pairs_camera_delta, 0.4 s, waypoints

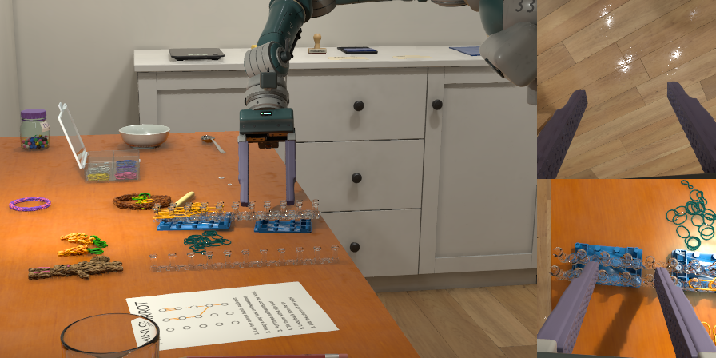R -2 26 1317, 1 91 -41, -100 3 5, 56. L 491 105 1017, -6 97 24, 25 -22 94, 80. Camera 396, 0 -97 -25

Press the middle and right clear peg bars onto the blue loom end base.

R: position x=+3 y=+5 z=+1 rotation rx=+0.5 ry=-0.2 rz=+0.6 grip=-10 | L: position x=+0 y=+0 z=+0
